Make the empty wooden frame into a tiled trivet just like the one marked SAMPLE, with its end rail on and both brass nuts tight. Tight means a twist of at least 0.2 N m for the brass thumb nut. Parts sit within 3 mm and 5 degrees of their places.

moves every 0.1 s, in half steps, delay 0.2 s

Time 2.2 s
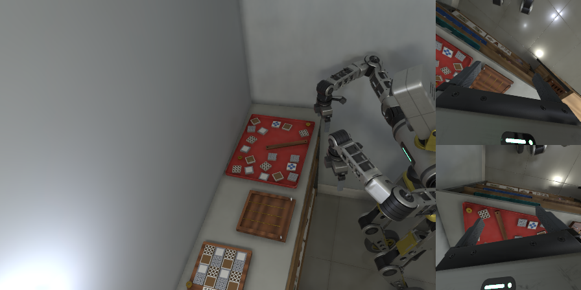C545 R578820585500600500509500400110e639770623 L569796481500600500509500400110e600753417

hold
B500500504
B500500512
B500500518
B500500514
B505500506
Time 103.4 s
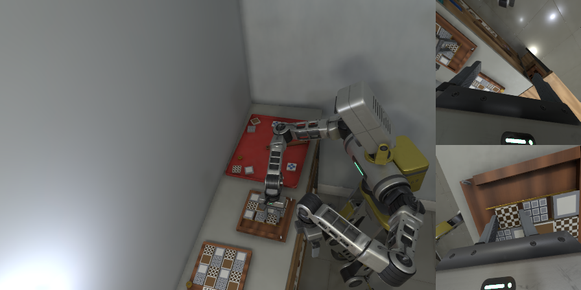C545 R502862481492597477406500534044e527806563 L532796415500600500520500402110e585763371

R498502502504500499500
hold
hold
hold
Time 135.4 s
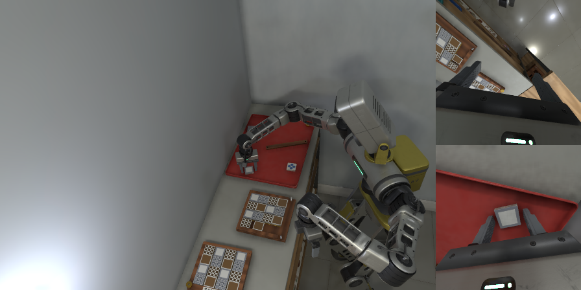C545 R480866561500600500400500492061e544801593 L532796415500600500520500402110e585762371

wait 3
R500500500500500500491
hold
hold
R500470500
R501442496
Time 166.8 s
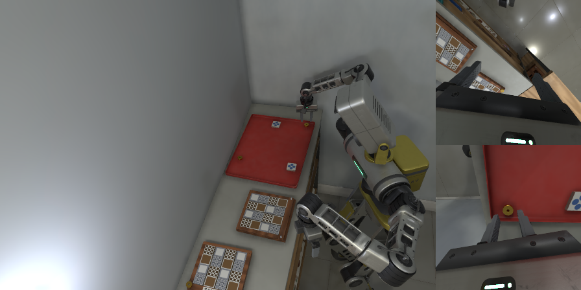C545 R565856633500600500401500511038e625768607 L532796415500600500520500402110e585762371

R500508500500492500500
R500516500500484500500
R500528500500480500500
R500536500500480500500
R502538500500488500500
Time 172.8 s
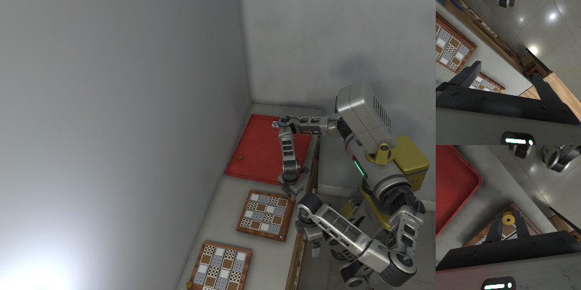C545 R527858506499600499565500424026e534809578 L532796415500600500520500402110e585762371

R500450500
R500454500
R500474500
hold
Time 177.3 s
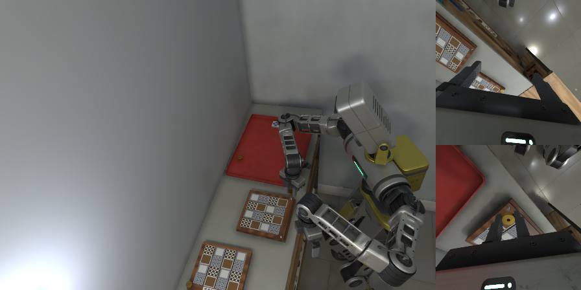C545 R528850506494600497565501424025e534806579 L532796415500600500520500402110e585762371

R500512500
R500512500
R500512500
R500510500
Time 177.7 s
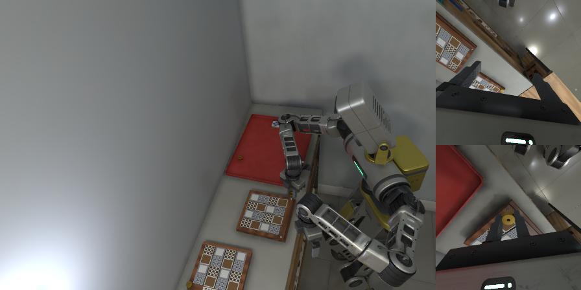C545 R528853506494600497565501424025e535807579 L532796415500600500520500402110e585762371

R500510500
R500512502
R500512502502498500500
R500512500
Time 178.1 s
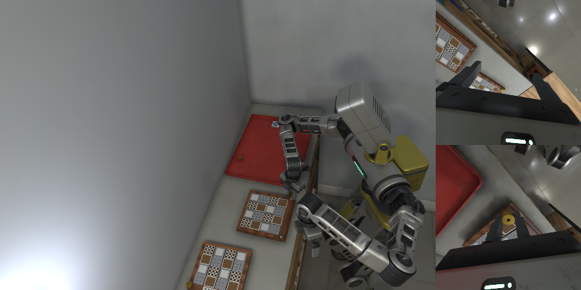C545 R528855506494600497565501424025e535808579 L532796415500600500520500402110e585762371

R500512498500500500500
R500512500
R500514500
R500500500
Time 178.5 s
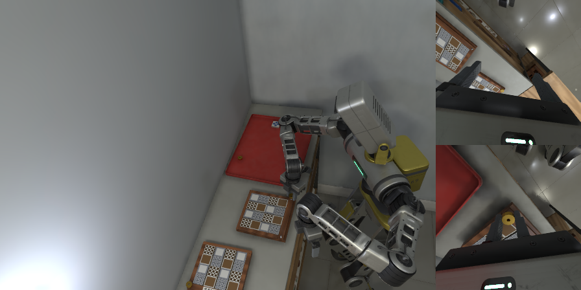C545 R528857506495600498566502425025e535809579 L532796415500600500520500402110e585762371

hold
hold
hold
hold
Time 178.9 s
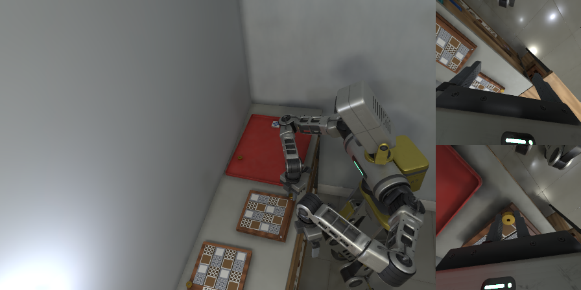C545 R528857506494600497566501425025e535809579 L532796415500600500520500402110e585762371

hold
R500482500
R500462500
R498458500
R500468500
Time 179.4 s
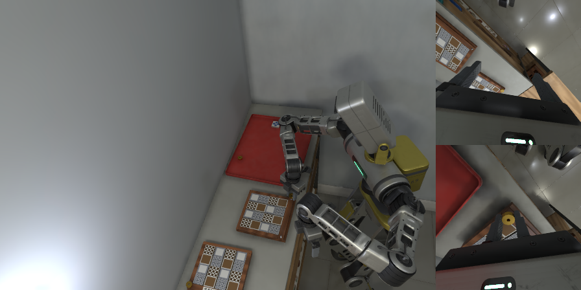C545 R528857506495600497566501425025e535809579 L532796415500600500520500402110e585762371

R500482500
hold
hold
hold
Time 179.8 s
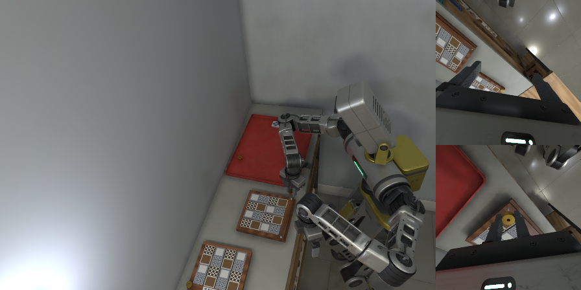C545 R528849506495600497566501425025e534806579 L532796415500600500520500402110e585762371

R500502500
R500508498498502502500
R500510498497502503500
R500510500495500503500
R498510500495500503500
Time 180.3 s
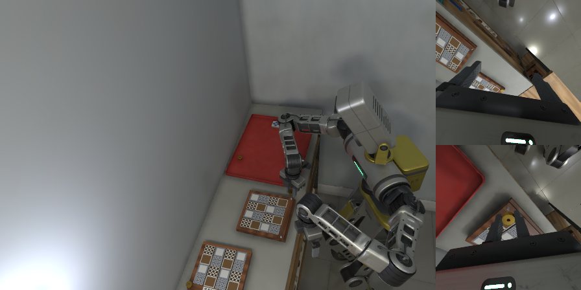C545 R528850506494600496565501424025e534806579 L532796415500600500520500402110e585762371

R498512500495500503500
R500512500497500503500
R500512500
R500512498498500502500
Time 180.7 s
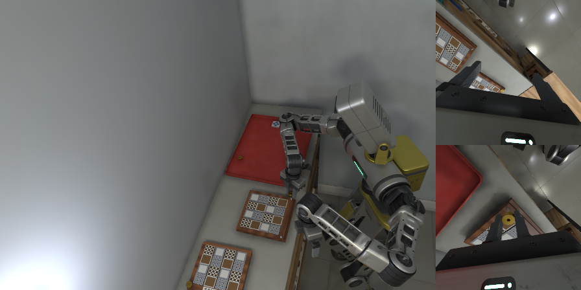C545 R528853506491599493565500424025e536807581 L532796415500600500520500402110e585762371

R498512498
R500512500
R500512500
R500510500498502500500
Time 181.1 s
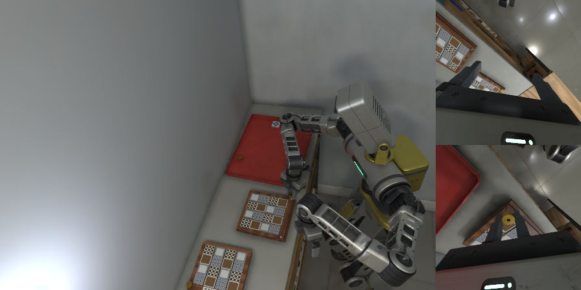C545 R528855506490599492565500424025e536808582 L532796415500600500520500402110e585762371

R500510500
R500512500500500500500
R500512500
R500512500
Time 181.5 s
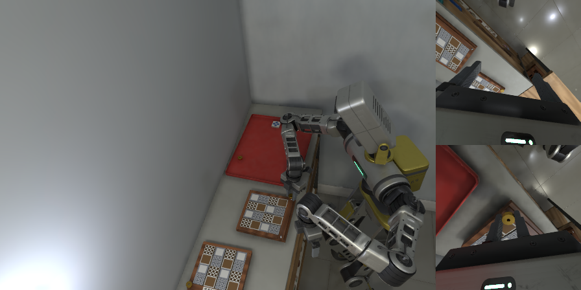C545 R528858506490599491564500424025e537809582 L532796415500600500520500402110e585762371

R500510500
R500510500
hold
hold
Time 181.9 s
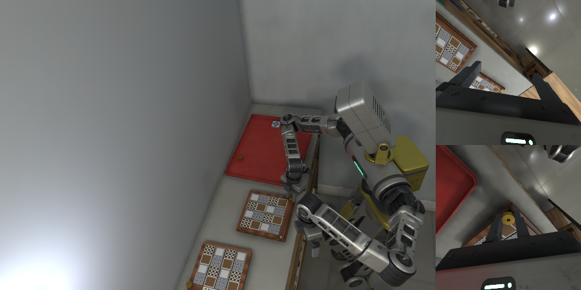C545 R528860506490599491565500424026e538810582 L532796415500600500520500402110e585762371

R500500500
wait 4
R500500500500500500511
hold
hold
hold
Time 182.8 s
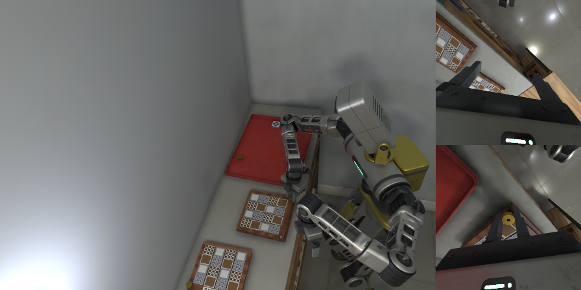C545 R528860506490599492565500424036e538810582 L532796415500600500520500402110e585762371

R500500500503500497500
R500502500508500490500
R500500500511500485500
R500498500512500487500
R500498500508500490500
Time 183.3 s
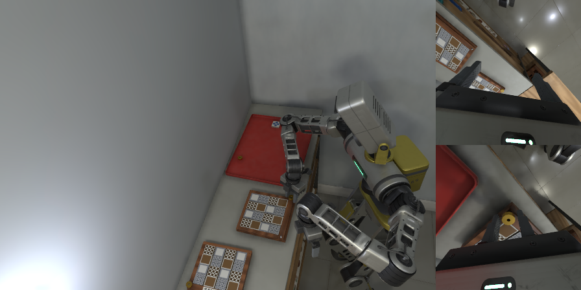C545 R528860506493600494565500424036e537810581 L532796415500600500520500402110e585762371

hold
hold
hold
R500500500500500500464
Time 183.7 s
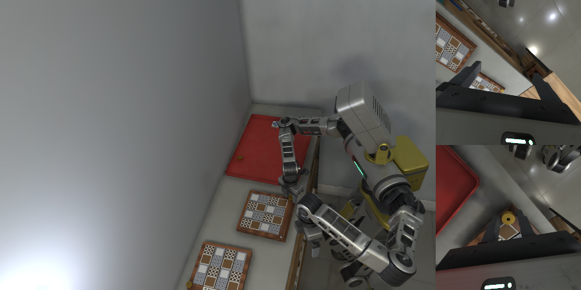C545 R528860506500600500565500424036e534810577 L532796415500600500520500402110e585762371

hold
hold
hold
R500500500500524500500
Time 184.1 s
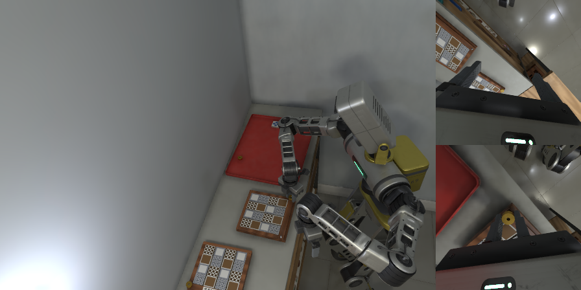C545 R528860506500600500565500424025e534810577 L532796415500600500520500402110e585762371

R500500500500568500500
R500500500500602500500
R500500500500612500500
R500500500500614500500
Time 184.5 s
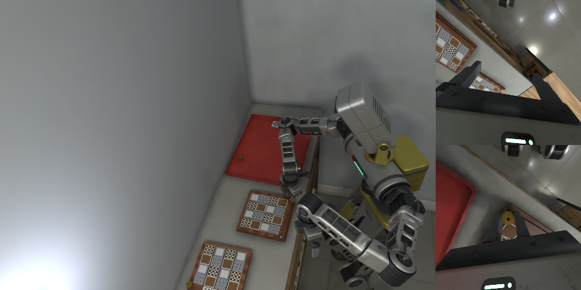C545 R528860506500600500537500407025e535811577 L532796415500600500520500402110e585762371

R500500500500614500500
R500500500500614500500
R500500498500614500500
R500500498500614500500
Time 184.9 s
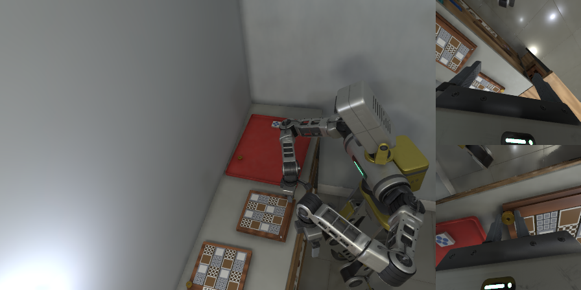C545 R528860506500600500456500410025e536814577 L532796415500600500520500402110e585762371

R500500498500614500500e501504496
R500500498500614500500
R500500498500614500500
R500500498500614500500e498498498
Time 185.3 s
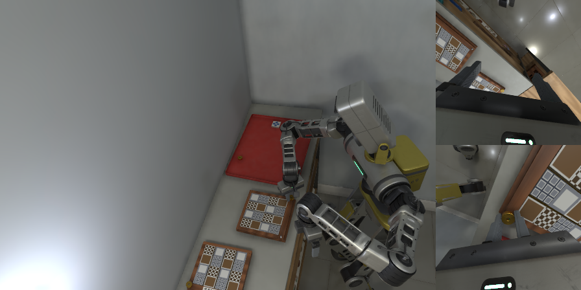C545 R528860506500600500404500472025e537817577 L532796415500600500520500402110e585762371

R500500498500614500500e494490499
R500500498500614500500
R498500498500614500500e498498498
R498500498500612500500
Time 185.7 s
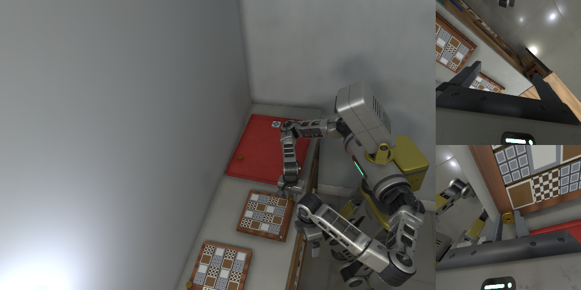C545 R528860506500600500415500552025e537817577 L532796415500600500520500402110e585762371

R498500498500614500500e502504498
R498500498500614500500e498494498
R498500498500614500500
R498500498500614500500e500504498
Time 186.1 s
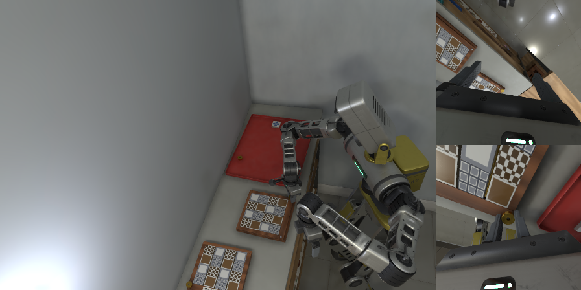C545 R528860506500600500481500598025e537818576 L532796415500600500520500402110e585762371

R498498498500614500500e496492501
R498498500500614500500
R498498500500614500500
R498498500500590500510
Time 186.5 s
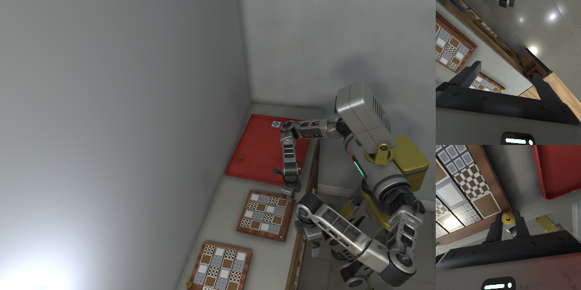C545 R528860506500600500560500580025e537817576 L532796415500600500520500402110e585762371

R498498500500546500509
R500500500
hold
R500502500500474500500e495486503
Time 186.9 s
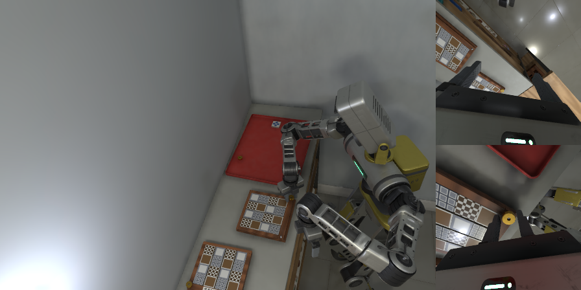C545 R527860506500600500592500540034e538819576 L532796415500600500520500402110e585762371

R500500500500432500500
R500500500500402500500
R502500500500392500500
R500500502500390500500
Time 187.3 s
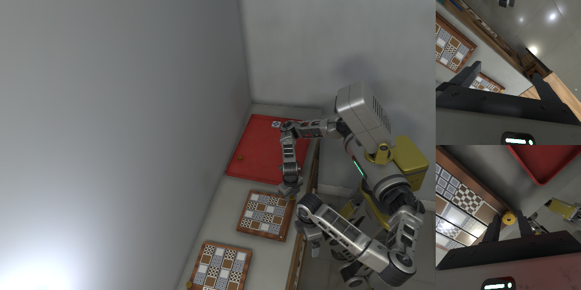C545 R528860506500600500575500567034e537817576 L532796415500600500520500402110e585762371

R500500500500390500500
R500500500500390500500
R500500500500390500500
R500500500500390500500
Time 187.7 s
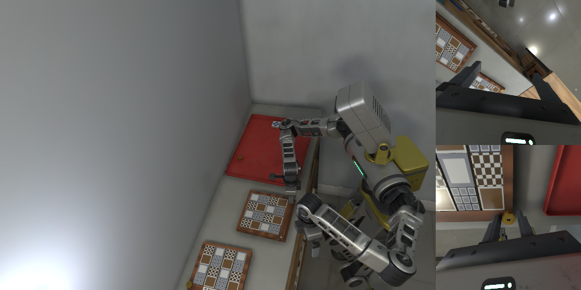C545 R528860506500600500504500600034e536814577 L532796415500600500520500402110e585762371

R500500500500390500500
R500500500500390500500
R500500500500390500500
R500498500500390500500
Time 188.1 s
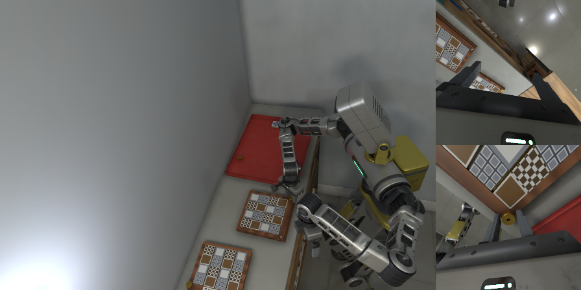C545 R528860506500600500438500578034e535811577 L532796415500600500520500402110e585762371

R500498500500390500500
R500500500500390498500
R500500500500390498500
R500500500500390500500
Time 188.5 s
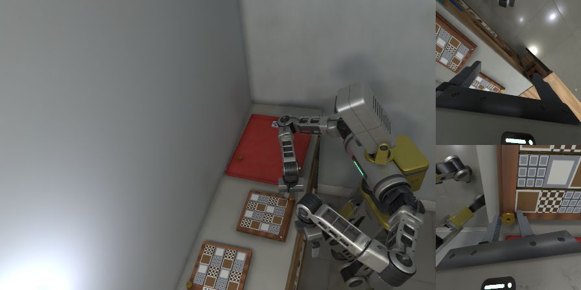C545 R528860506500600500400500499034e534808578 L532796415500600500520500402110e585762371

R500500500500390500500e494480501
R500500500500390500500
R498500500500392500500
R500500500500392500500
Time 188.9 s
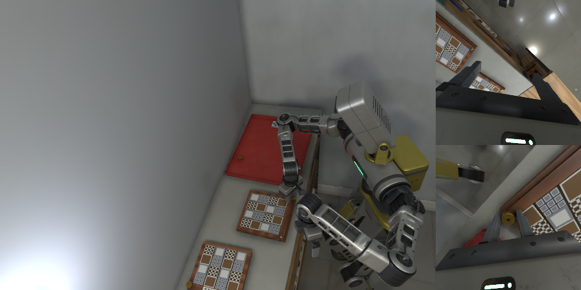C545 R528860506500600500431500427034e533805578 L532796415500600500520500402110e585762371

R500500500500390500500
R500500500500390500500
R500500500500390500500
R500500500500390500500
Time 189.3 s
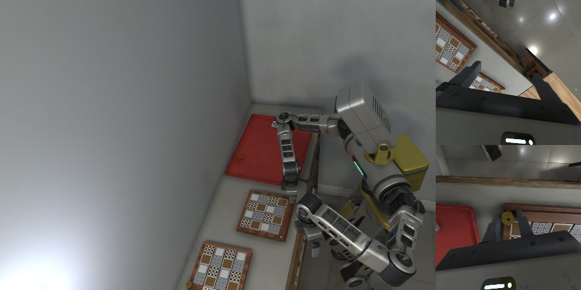C545 R528860506500600500505500400034e532803578 L532796415500600500520500402110e585762371

R500500500500390500500
R500500500500414500500
R500500500500456500500
hold
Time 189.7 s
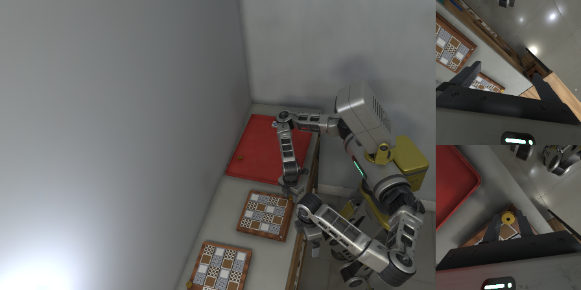C545 R528860506500600500574500433034e532801578 L532796415500600500520500402110e585762371

hold
R500500500500502500466
hold
hold
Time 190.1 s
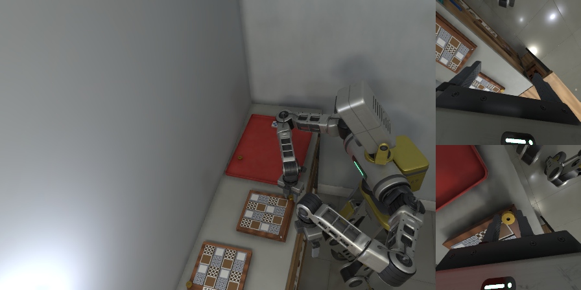C545 R528860506500600500581500441034e532800578 L532796415500600500520500402110e585762371

hold
R500500500500508500500
R500500500500544500500
R500500500500584500500
R500500500500604500500e500502500
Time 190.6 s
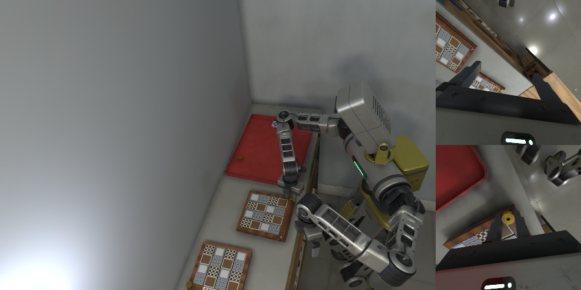C545 R528860506500600500580500439026e532800578 L532796415500600500520500402110e585762371

R500500500500608500500
R500500500500610500500
R500500500500610500500
R500500500500610500500
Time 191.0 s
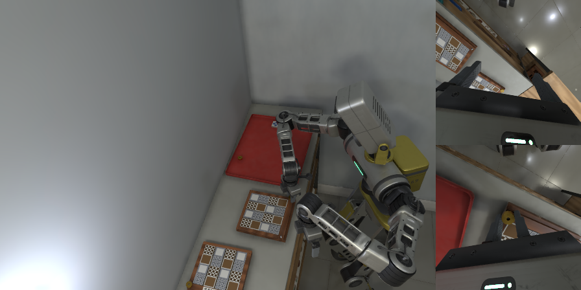C545 R527860506500600500523500403026e532801578 L532796415500600500520500402110e585763371

R500500500500608500500
R502500498500608500500
R500500498500610500500
R500500498500610500500
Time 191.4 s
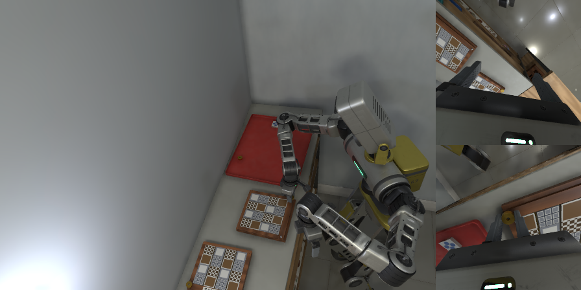C545 R528860506500600500454500411026e533804578 L532796415500600500520500402110e585763371

R500500498500608500500
R500500498500608500500
R500500498498610500500
R500500498498610500500
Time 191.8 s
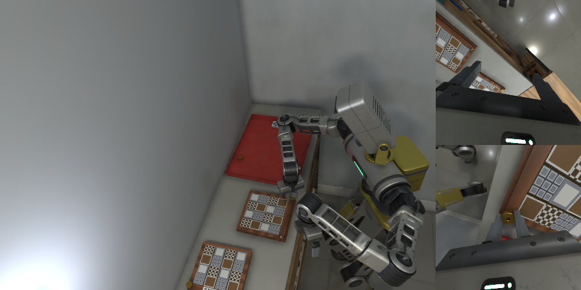C545 R528860506500600501402500480026e533807578 L532796415500600500520500402110e585763371

R500500498500610500500e502506498
R498498498500610500500
R498498498500608500500
R498498498500608502500
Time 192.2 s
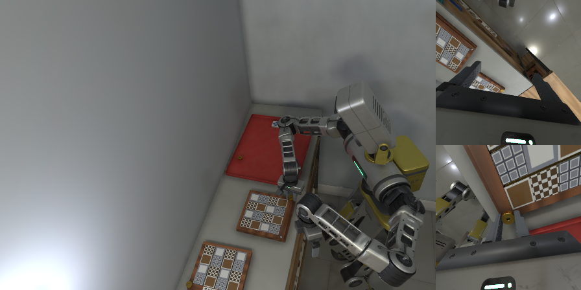C545 R528860506500600500417500556026e534810578 L532796415500600500520500402110e585762371

R498498498500610502500
R498498498500610502500
R498498498500610500500
R498498498500610500500
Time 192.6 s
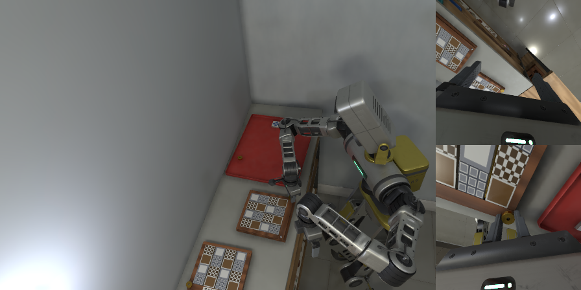C545 R528860506500600500483500599026e535813577 L532796415500600500520500402110e585762371

R498498498500610502500
R498498500500608502500
R498498500500602500510
R498498500500566500508
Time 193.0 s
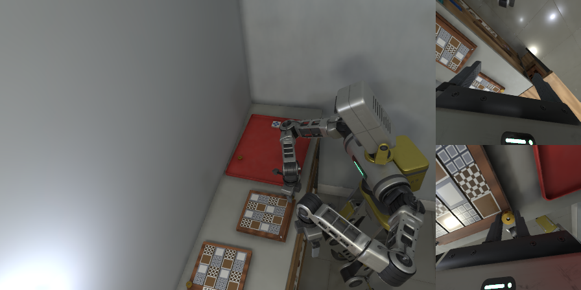C545 R528860506500600500559500581026e537816576 L532796415500600500520500402110e585762371

hold
hold
R500502500500492500500
R500502500500454500500
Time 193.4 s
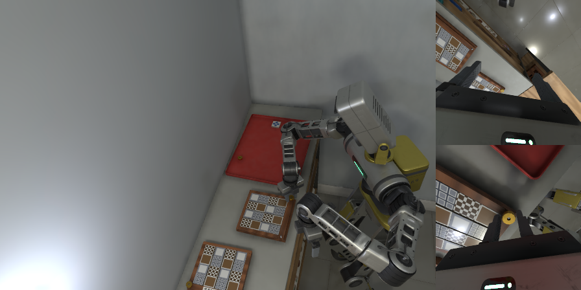C545 R527860506500600500590500543034e537819576 L532796415500600500520500402110e585762371

R500500500500414500500
R500498500500394500500e491476504
R500500500500392500500
R500500500500390500500
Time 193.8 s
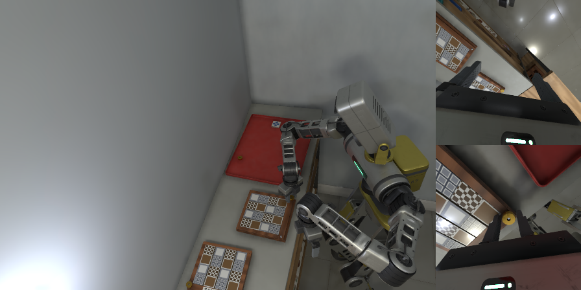C545 R528860506500600500578500562034e537817576 L532796415500600500520500402110e585762371

R500500500500390500500
R500500502500390500500
R500500500500390500500
R500500500500390500500
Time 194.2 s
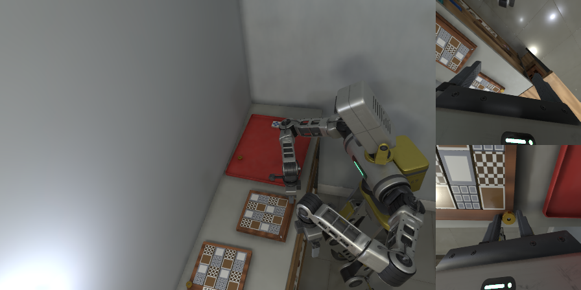C545 R528860506500600500500500600034e535813577 L532796415500600500520500402110e585762371

R500500500500390500500
R500500500500390500500
R500500500500390500500
R500498500500390500500
